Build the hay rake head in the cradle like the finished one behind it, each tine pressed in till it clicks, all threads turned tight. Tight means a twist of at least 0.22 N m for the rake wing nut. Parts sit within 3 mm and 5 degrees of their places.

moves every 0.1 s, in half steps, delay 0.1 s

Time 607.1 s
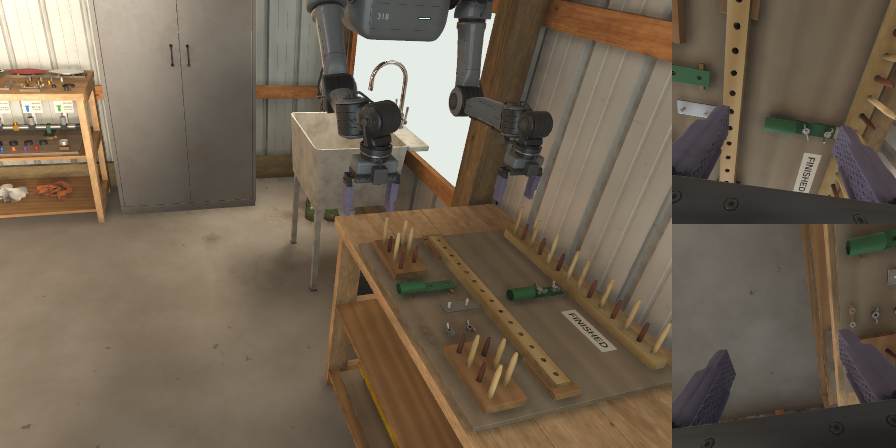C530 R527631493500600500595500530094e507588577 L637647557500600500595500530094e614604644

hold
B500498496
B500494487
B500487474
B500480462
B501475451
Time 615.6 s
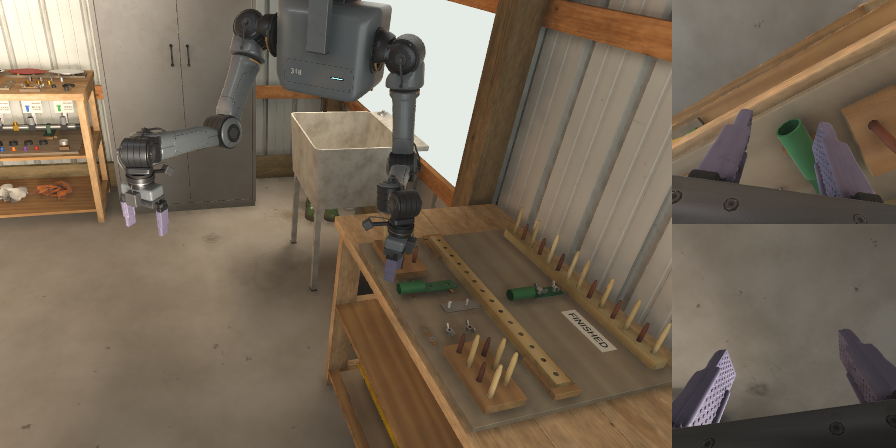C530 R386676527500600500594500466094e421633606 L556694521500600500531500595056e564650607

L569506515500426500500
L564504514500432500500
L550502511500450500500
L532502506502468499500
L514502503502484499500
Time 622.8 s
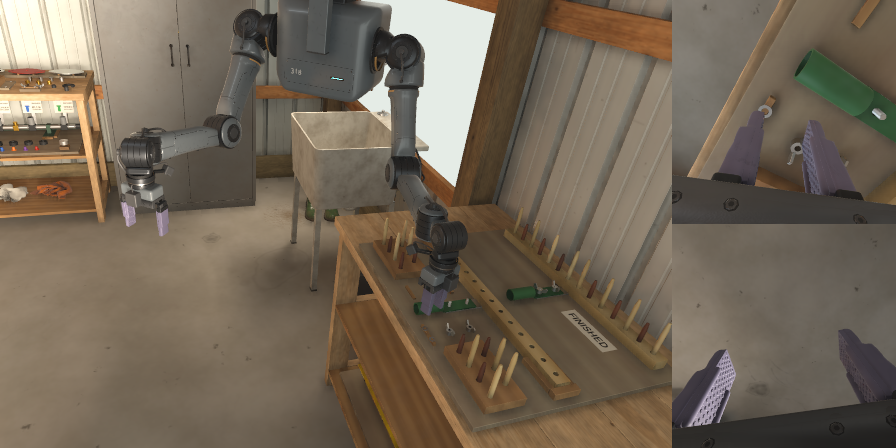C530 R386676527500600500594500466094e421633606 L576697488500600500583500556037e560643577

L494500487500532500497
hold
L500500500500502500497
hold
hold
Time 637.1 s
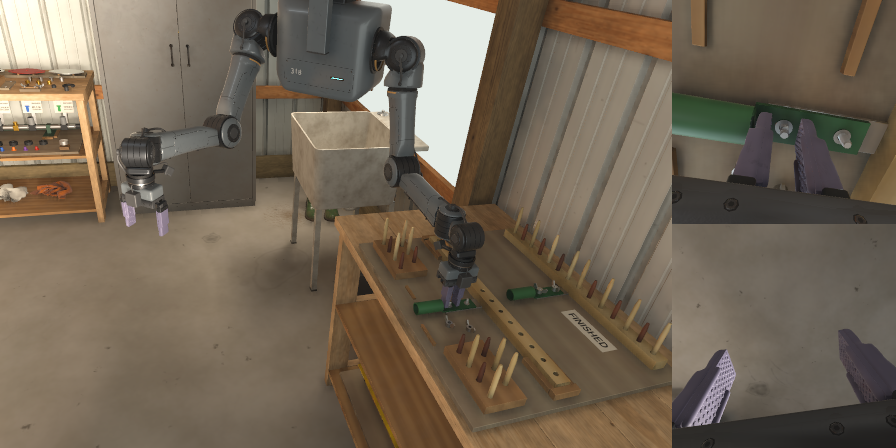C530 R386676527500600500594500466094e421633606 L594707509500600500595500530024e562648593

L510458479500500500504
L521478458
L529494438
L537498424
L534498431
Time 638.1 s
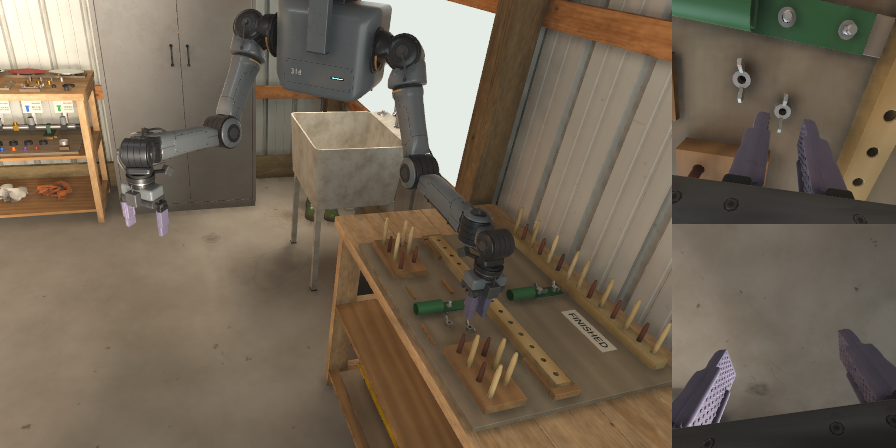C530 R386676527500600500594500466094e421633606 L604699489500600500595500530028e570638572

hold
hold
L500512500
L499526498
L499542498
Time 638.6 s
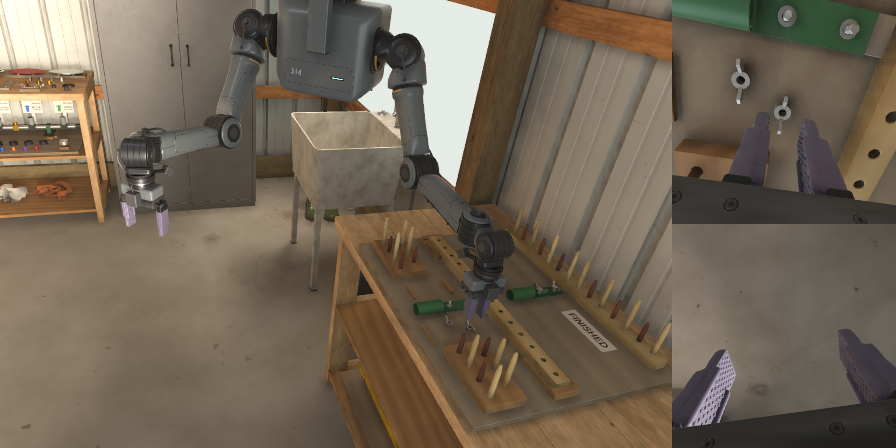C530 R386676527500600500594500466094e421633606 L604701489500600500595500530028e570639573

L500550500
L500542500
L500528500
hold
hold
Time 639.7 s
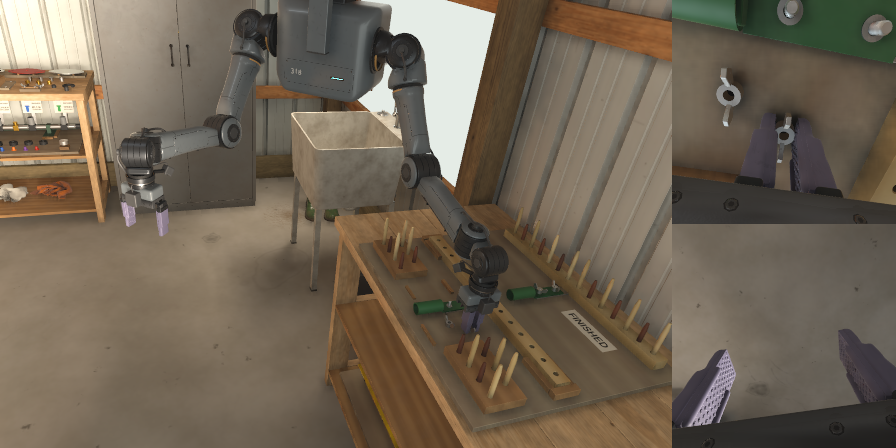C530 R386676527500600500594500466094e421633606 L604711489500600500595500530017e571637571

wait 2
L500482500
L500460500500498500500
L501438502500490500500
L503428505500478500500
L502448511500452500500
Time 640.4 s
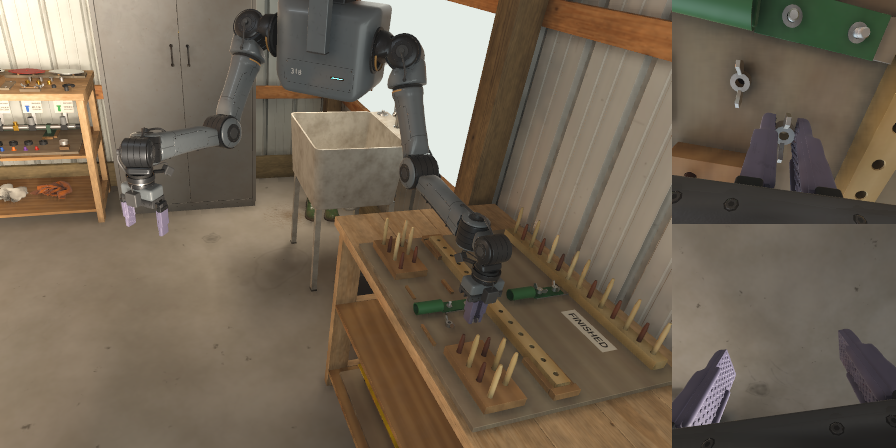C530 R386676527500600500594500466094e421633606 L604701489500600500594500535017e570639572

L502476518501426502500
L502494522501410502500
L502500522500402500500
L502502522502400499500
L503500524502398499500
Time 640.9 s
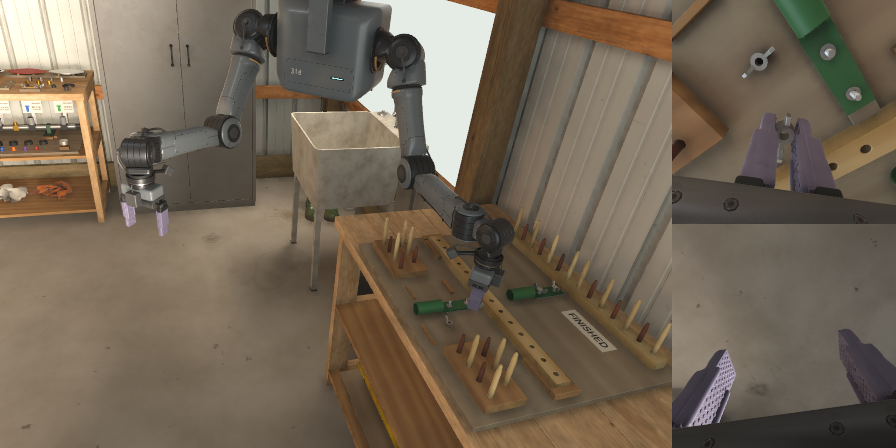C530 R386676527500600500594500466094e421633606 L605696494500600500541500591017e569641576

L505500523500398500500
L505500523500400500500
L503500524500400500500
L505500523500400500500
L503500524500400500500
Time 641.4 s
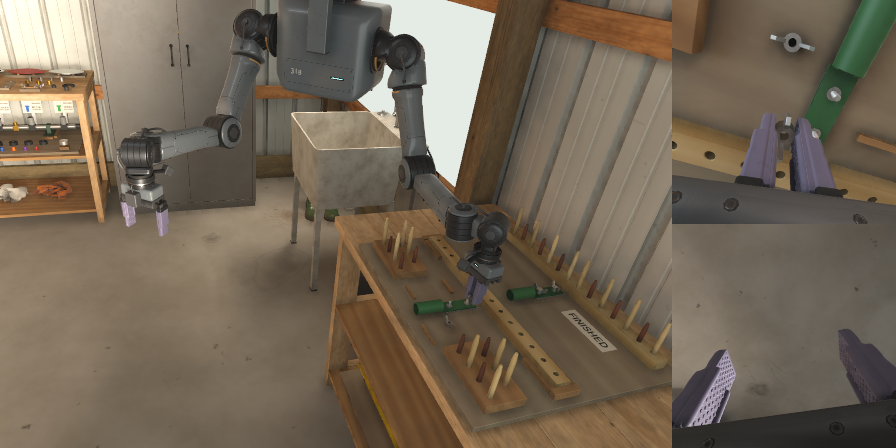C530 R386676527500600500594500466094e421633606 L606696501500600499447501585017e570641578

L503500524502398499500
L503500524503400501500e517500504
L505500523501400502500e512504516
L503500524500398500500e510508522
L503502524500400500500e507510526
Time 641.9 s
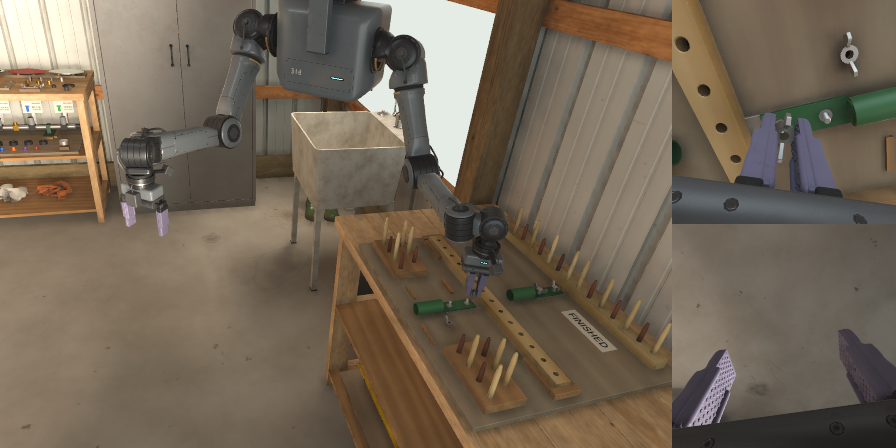C530 R386676527500600500594500466094e421633606 L607696507500600500400500503017e573642580

L504500521500404500500e506508525
L503500519500412500500e506506520
L501502513500436500500e501504513
L501506509500462500500e497504507
L500506504500484500500
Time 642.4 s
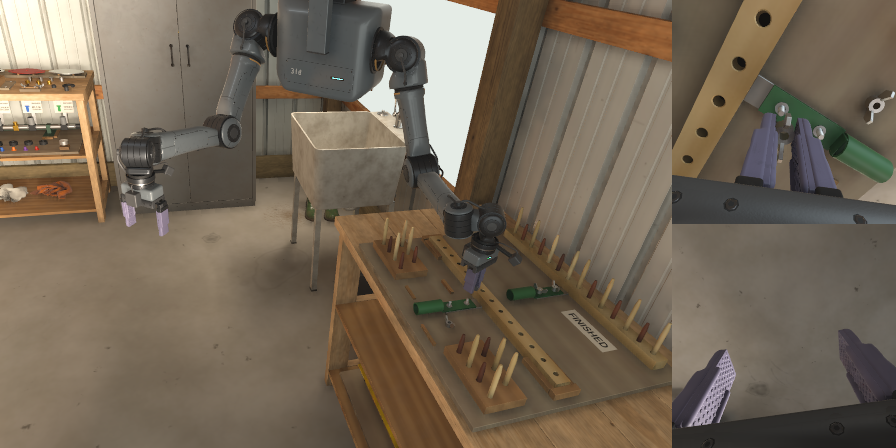C530 R386676527500600500594500466094e421633606 L608696512500600500426500433017e575643586

L500504500
L499502498
L500500500500500500500
L500500500
hold
L500502500
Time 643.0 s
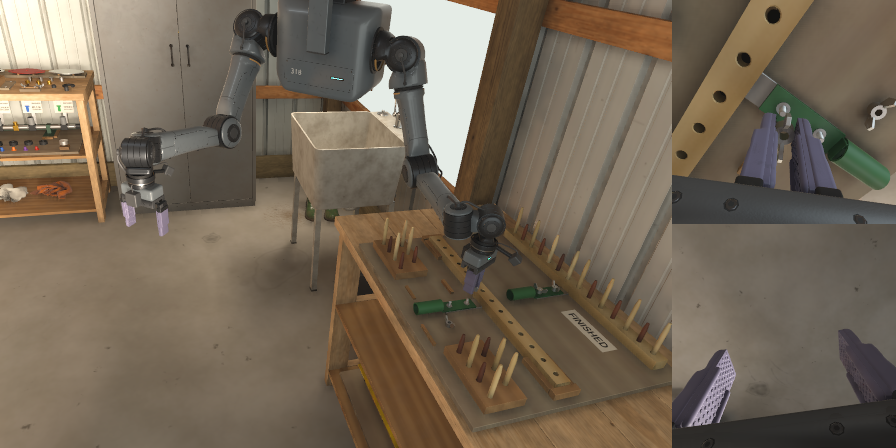C530 R386676527500600500594500466094e421633606 L608697513500600500429500430017e574644586

L501512502
L502524503
L501530502
L500532500
L500526500
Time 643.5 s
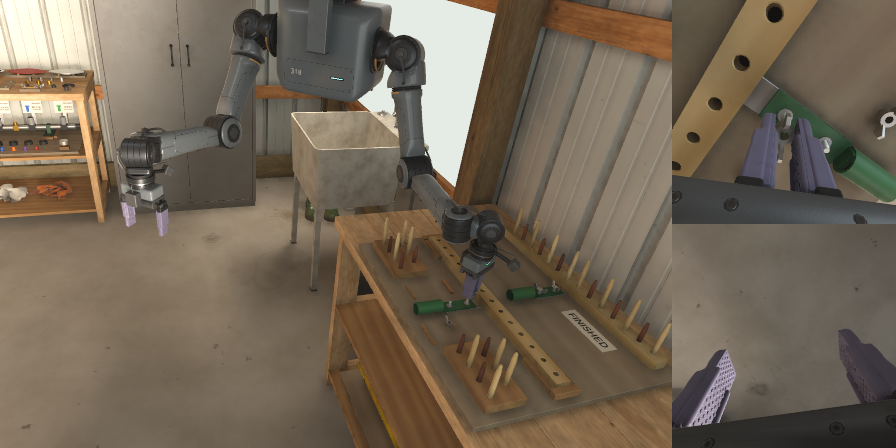C530 R386676527500600500594500466094e421633606 L608703513500600500428500430017e570644584

L500520500
L500516500
L500512500
L500506500
hold
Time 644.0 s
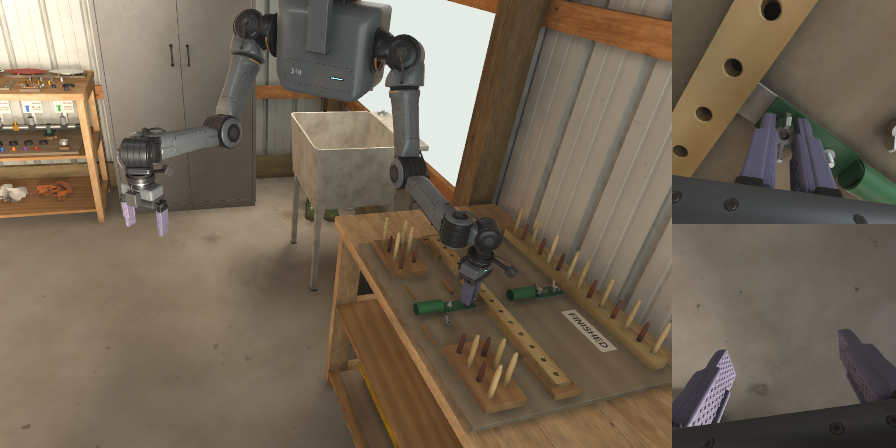C530 R386676527500600500594500466094e421633606 L608707513500600500428500430017e564644582

hold
L500504500500528500500
L500504500500562500500
L500504500500588500500
L500504500500608500500
L500502500500616500500
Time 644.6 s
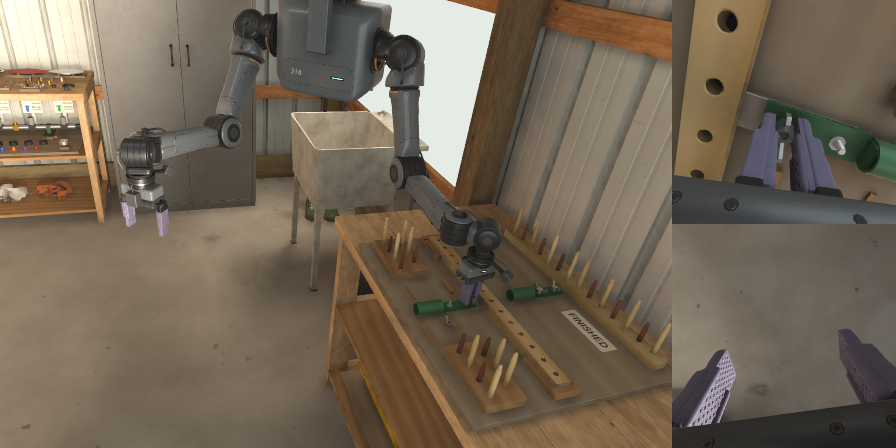C530 R386676527500600500594500466094e421633606 L608707513500600500407500464017e565645585

L500502500500616500500
L498502501499616498500
L498502501499618498500
L498502501500618500500
L498502501500616500500
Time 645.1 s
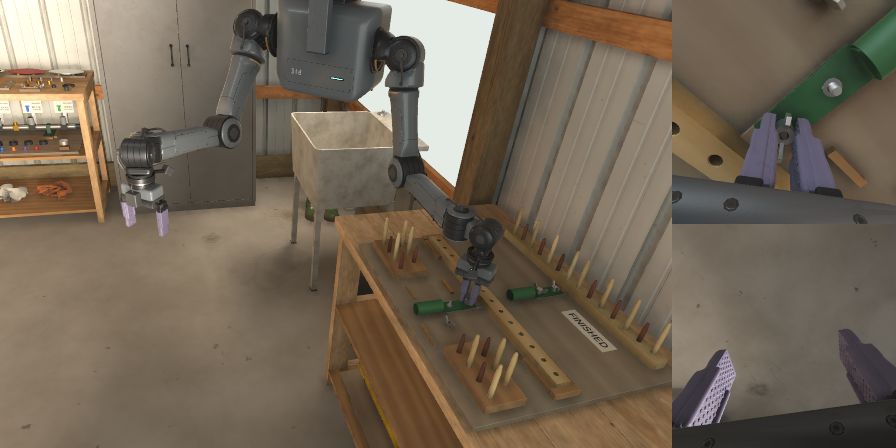C530 R386676527500600500594500466094e421633606 L608707513500600500426500568017e564647591

L498502501500616500500
L498502501500616500500
L499502503500614500500
L499502503500614500500
L499502503500616500500
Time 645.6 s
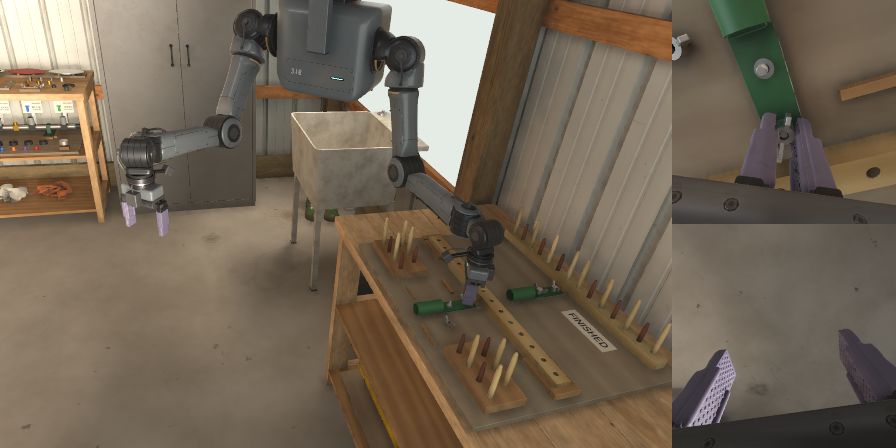C530 R386676527500600500594500466094e421633606 L607707513500600500528500596017e564648593

L501502502500616500500
L501502502500614500500e517494489
L501502502500614500500
L501502502500614500500
L501502502499614498500
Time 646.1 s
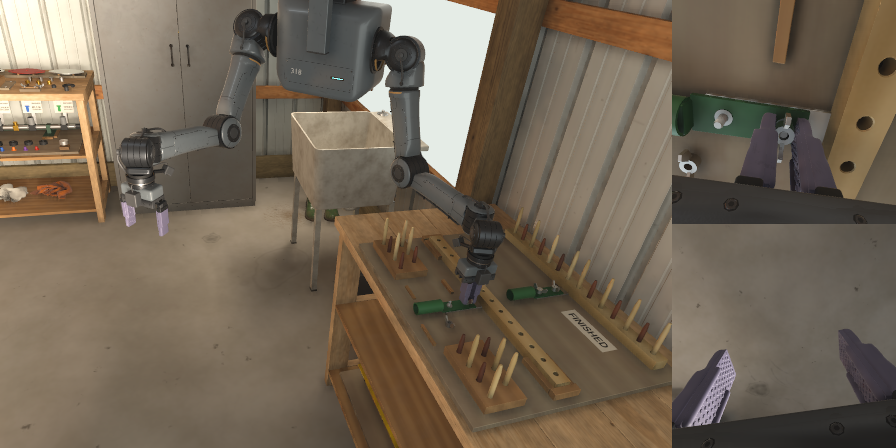C530 R386676527500600500594500466094e421633606 L608707513500600500599500517017e568647591

L503502501499616498500
L503502501502616499500
L503502501502614499500
L503502501502614499500e530490491
L503502501499614498500e515494498
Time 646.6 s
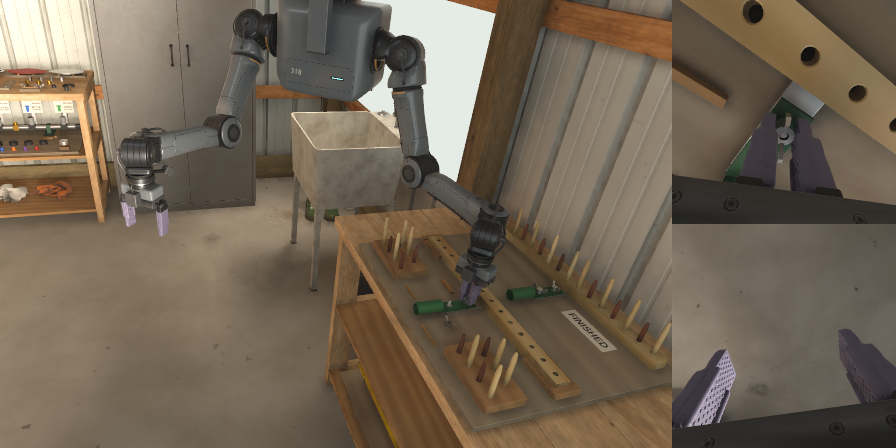C530 R386676527500600500594500466094e421633606 L608707513500600500559500419017e575644587

L503502501499614498500e507498500
L502500499502616499500e500500500
L502500499500616500500e503498501
L502500499500614500500e503500501
L502500499500612500500e504500500
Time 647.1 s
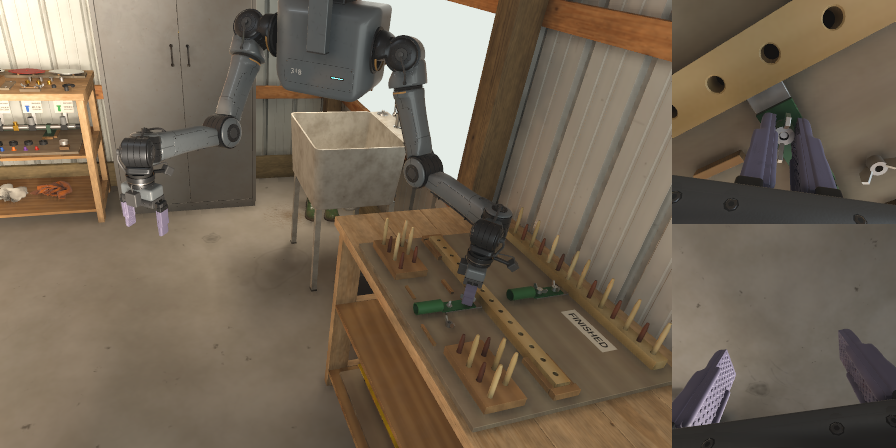C530 R386676527500600500594500466094e421633606 L608708513500600500454500411017e577643586

L502500499500596500500e504500500
L502500499499572498500e501500502
L502500499500540500500
L502500499500514500500
hold
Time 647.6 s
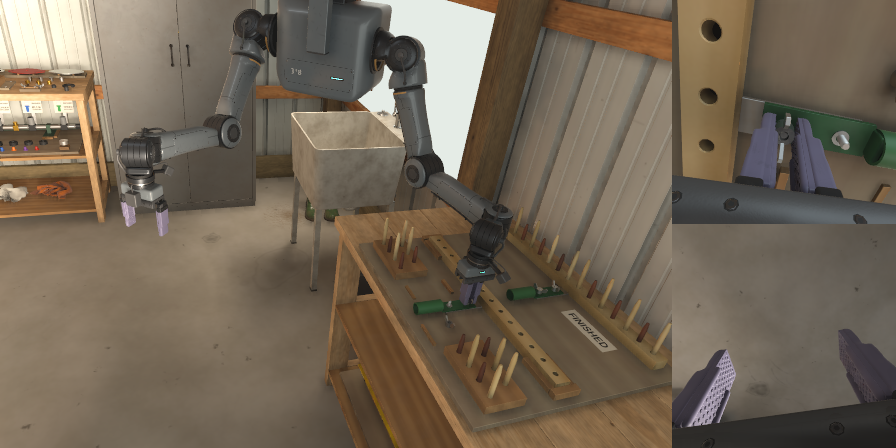C530 R386676527500600500594500466094e421633606 L608708513500600500405500469017e577643586

hold
L503500501500498500510
L503500501500498500506
hold
hold
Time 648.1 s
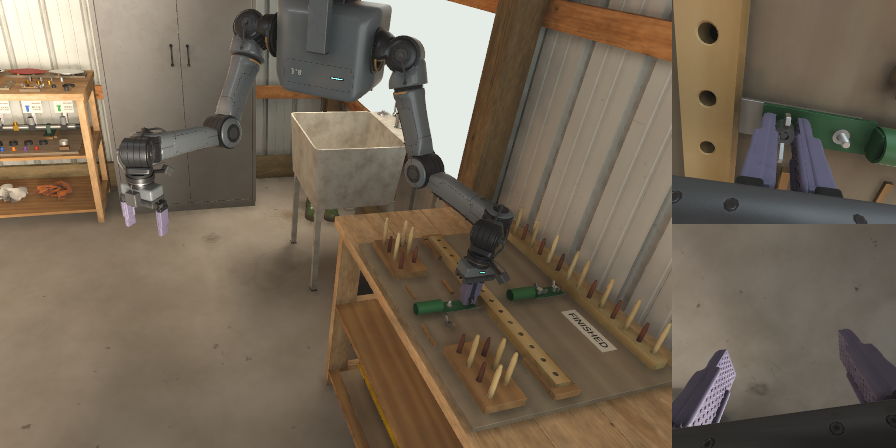C530 R385676527500600500594500466094e421633606 L608708513500600500405500470017e577643586

hold
hold
L499488498499494498500
L499464498499484498500e452508488
L499462498500458500500e440510488
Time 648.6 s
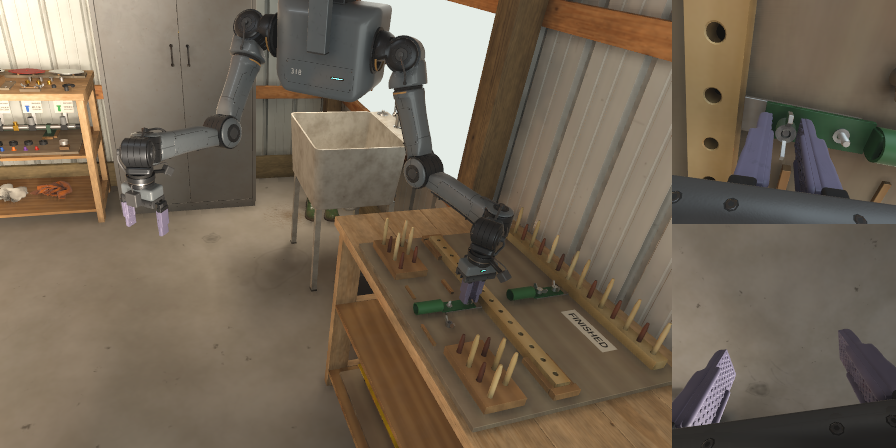C530 R386676527500600500594500466094e421633606 L608705513501600500406501467023e576643586

L496482500501426502500e463508505
L499496503500404500500e480508517
L501500502500394500500
L500500500500392500500
L500500500502392499500
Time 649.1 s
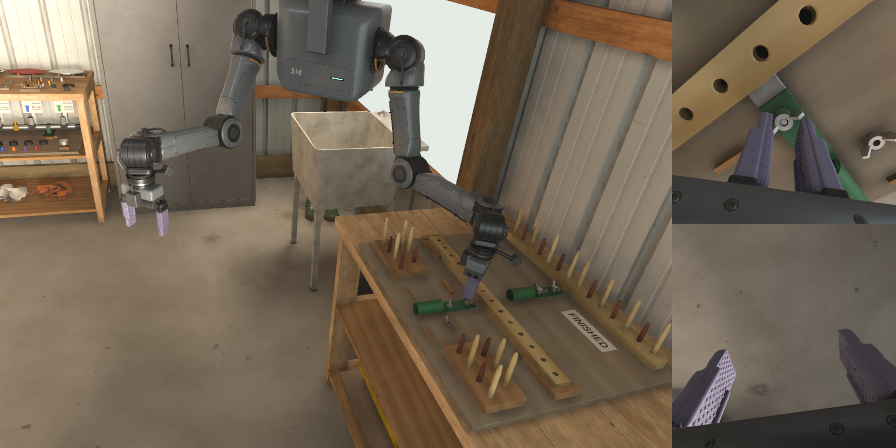C530 R386676527500600500594500466094e421633606 L608701513499600500460500408023e566646587

L500500500502390499500
L500500500499390498500
L500500500499390498500
L500500500500390500500
L500500500500390500500
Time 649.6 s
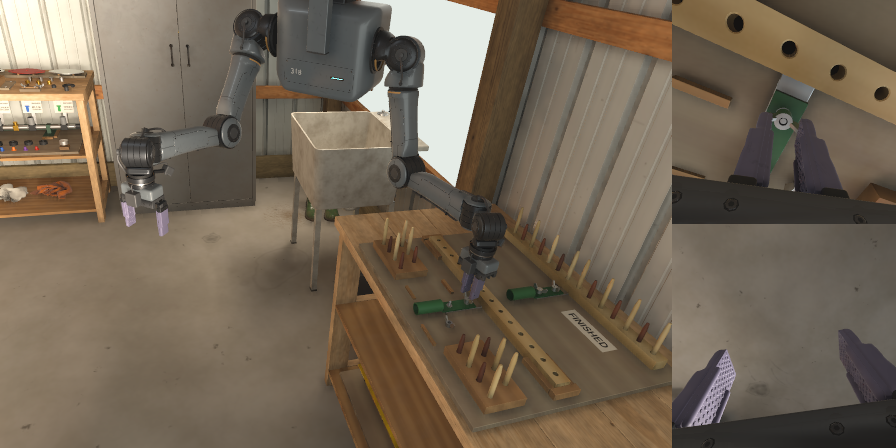C530 R386676527500600500594500466094e421633606 L608701513500600500560500420023e565647591

L500500500500390500500
L500500500500390500500
L500500500500390500500
L502500499500390500500
L502500499500392500500
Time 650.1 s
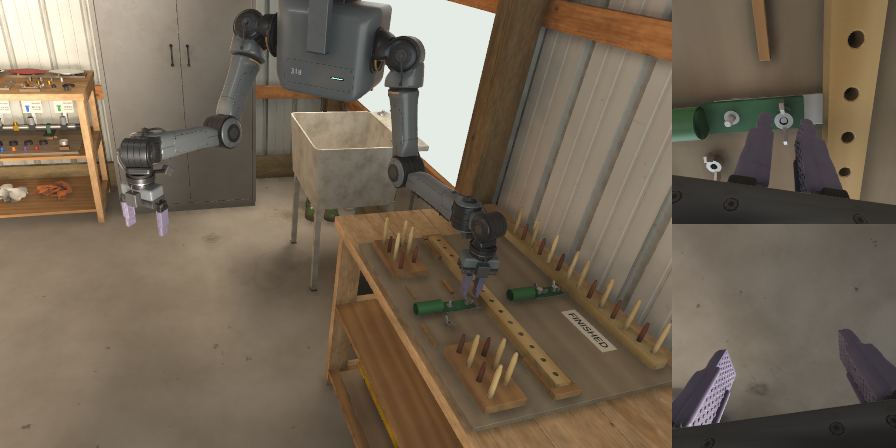C530 R386676527500600500594500466094e421633606 L608701513500600500599500515023e565648593

L500500500500392500500
L500500500500390500500
L500500500502390499500
L499500498500390500500
L500500500500390500500
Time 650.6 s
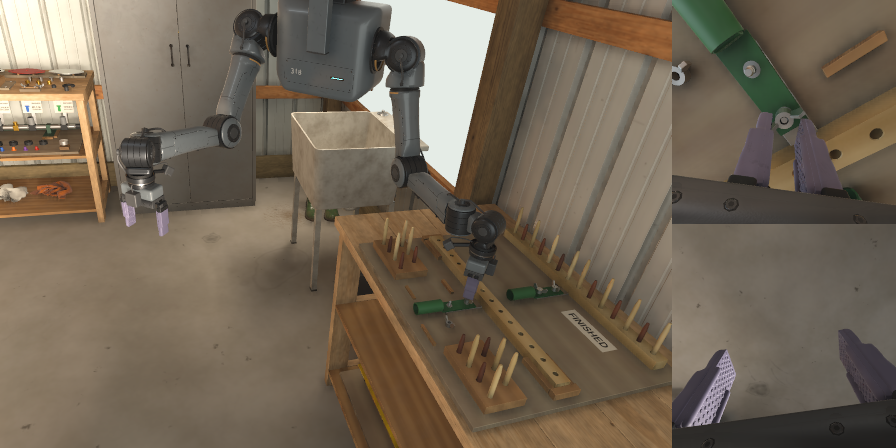C530 R386676527500600500594500466094e421633606 L608701513500600500536500593023e567647592

L500500500500390500500
L500500500500390500500
L500500500500390500500
L500500500500390500500
L500500500501390502500
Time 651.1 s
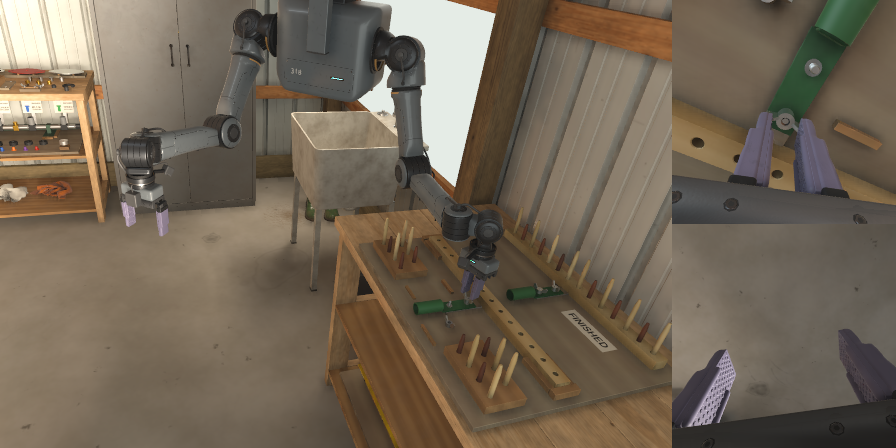C530 R386676527500600500594500466094e421633606 L608701513500600500435501576023e569645587

L500500500501390502500e506494487
L500500500500392500500e501500502
L499502503500402500500e499500503
L500500500500418500500e502500499
L499498498500444500500
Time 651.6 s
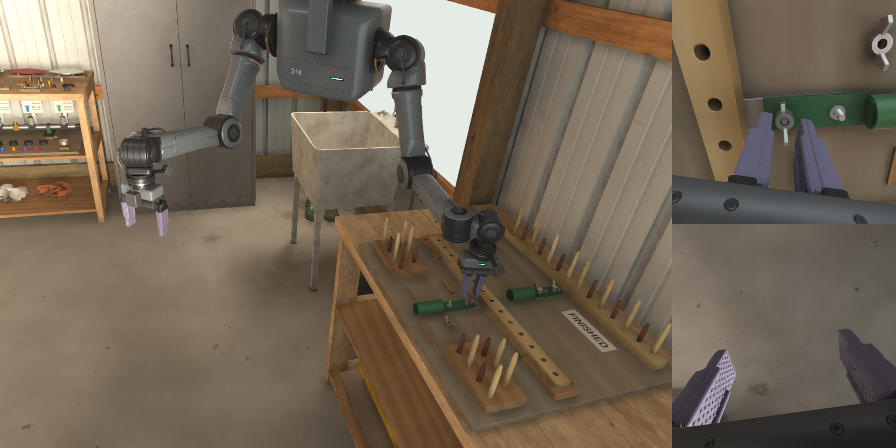C530 R386676527500600500594500466094e421633606 L608702513500600500401500487023e570644584

L500500500500476500500
hold
hold
hold
L500514500
L498528501
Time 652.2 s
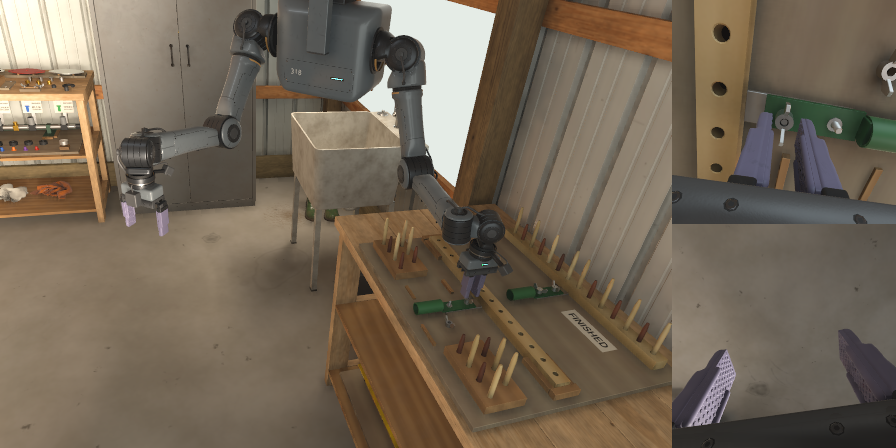C530 R386676527500600500594500466094e421633606 L608701513500600500405500470023e570644583

L497528502
L498520501500500500477
L502512499
hold
hold
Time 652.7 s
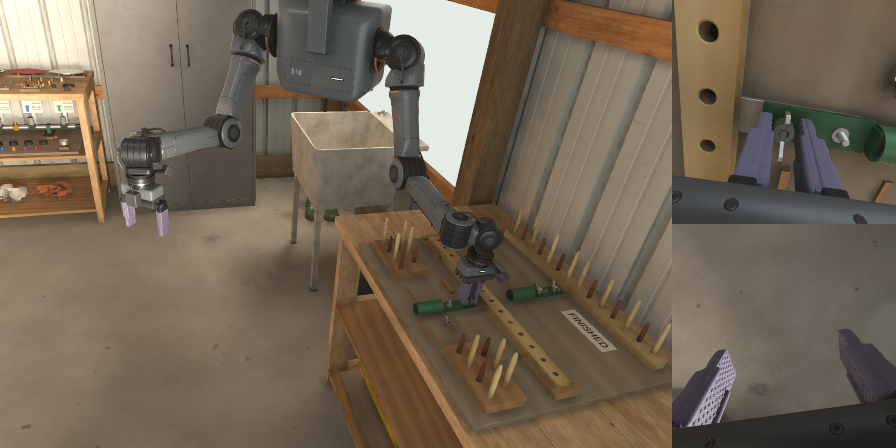C530 R386676527500600500594500466094e421633606 L608707513500600500405500470021e564644580

L500500500502504499500
L500500500502530499500
L500500500500560500500
L500500500500586500500
L500500500500606500500
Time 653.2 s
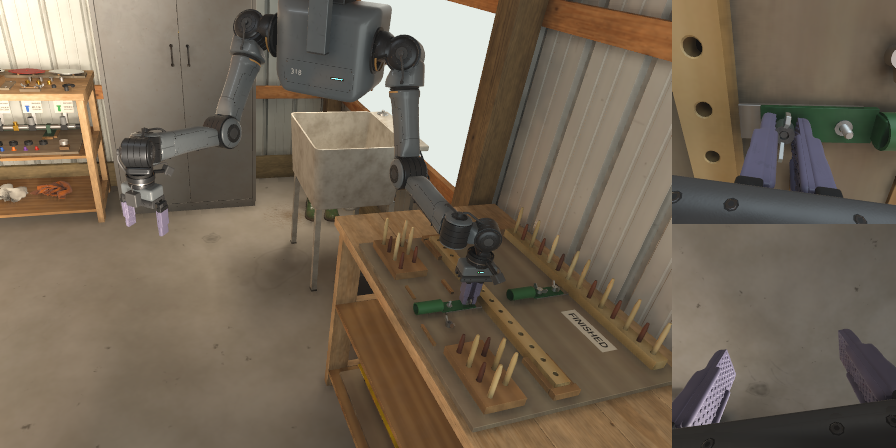C530 R386676527500600500594500466094e421633606 L608708513500600500400500493017e564644582

L501500502500614500500
L501500502500614500500
L501500502500614500500
L501500502500616500500
L501500502500616500500
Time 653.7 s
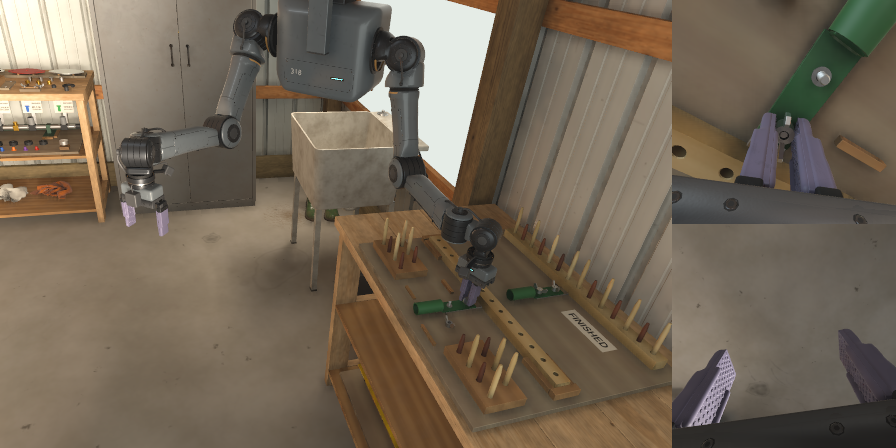C530 R386676527500600500594500466094e421633606 L608708513500600500445500584017e565647589

L501500502500614500500
L501500502500614500500
L501500502500616500500
L501500502500616500500
L500500500500616500500
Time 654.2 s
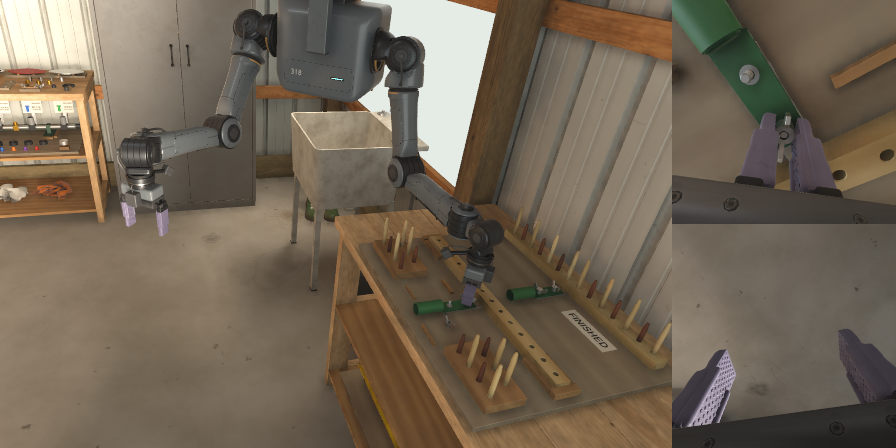C530 R386676527500600500594500466094e421633606 L608708513500600500550500586017e564648593

L500500500500616500500
L500500500500614500500
L500500500500614500500e515494490
L501500502500614500500
L501500502500614500500
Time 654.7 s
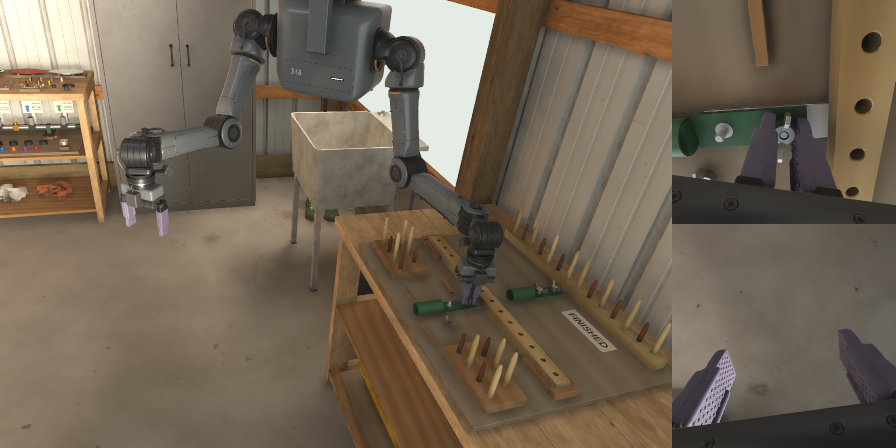C530 R386676527500600500594500466094e421633606 L607708513500600500600500493017e567647592

L500500500500614500500
L500500500500614500500
L500500500500614500500
L500500500500614500500
L501500502500614500500e533488488
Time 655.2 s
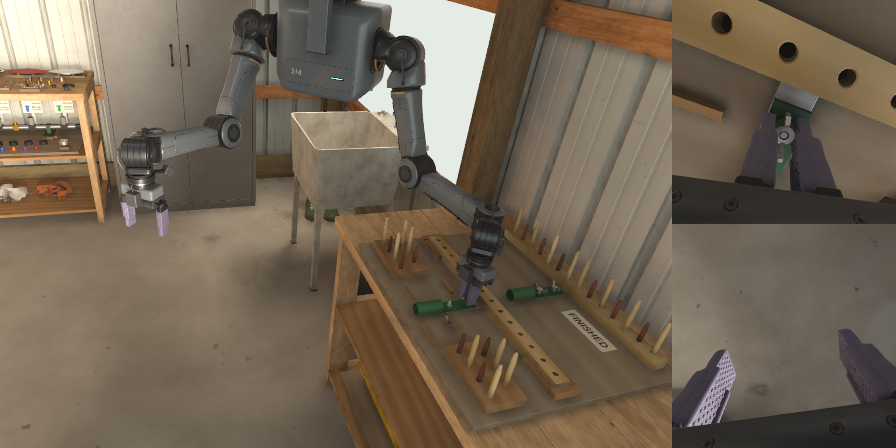C530 R386676527500600500594500466094e421633606 L607708513500600500539500408017e573645588

L503500501500614500500e520492494
L503500501499614498500e504498500
L503500501499614498500e501500502
L503500501500612500500e500500500
L501500502500596500500e498500501
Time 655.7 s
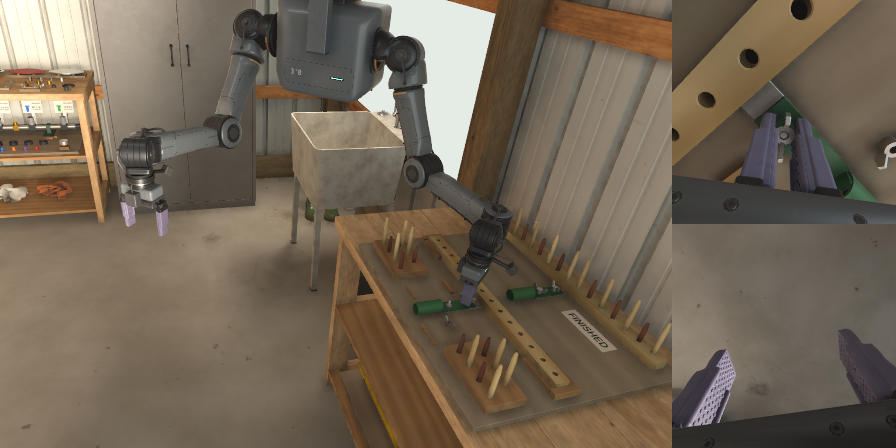C530 R385676527500600500594500466094e421633606 L607708513500600500435500424017e577643586

L503500501500572500500e499502503
L503500501500540500500
hold
hold
L503500501500500500510
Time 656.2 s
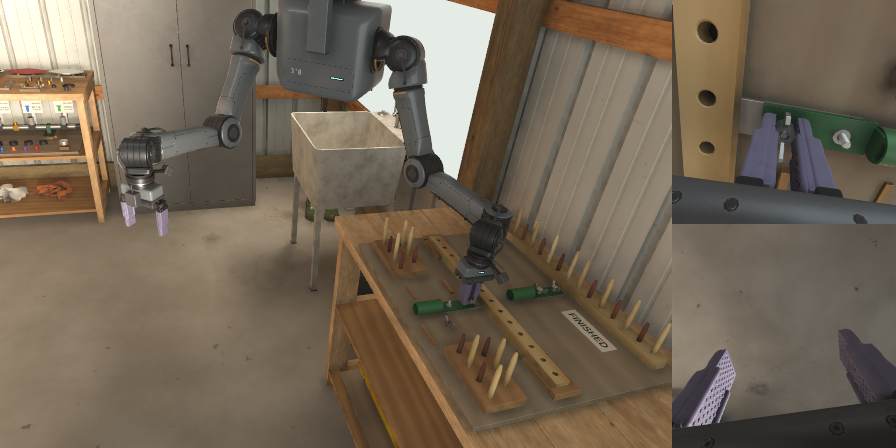C530 R385676527500600500594500466094e421633606 L607708513500600500405500470017e577643586

L503500501500500500506
hold
hold
hold
hold
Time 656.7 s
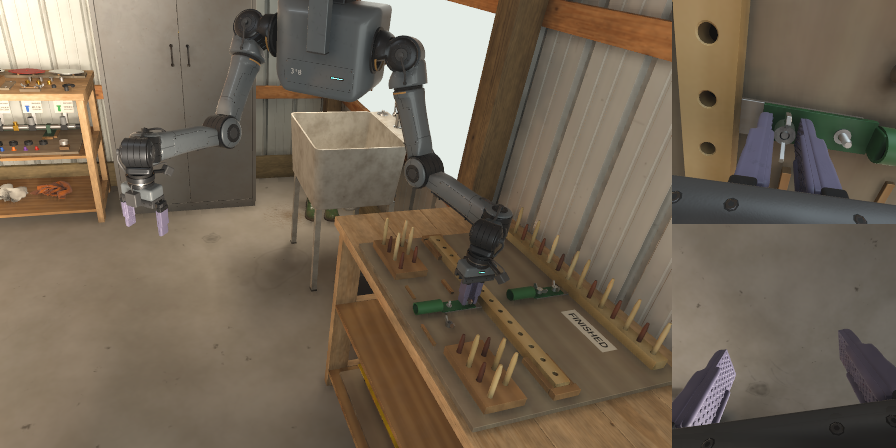C530 R386676527500600500594500466094e421633606 L608708513500600500404500471023e577643586

L497496499500496500500
L499474498500488500500e462508493
L499456498500474500500e441510486
L497470499500442500500
L500490500500412500500
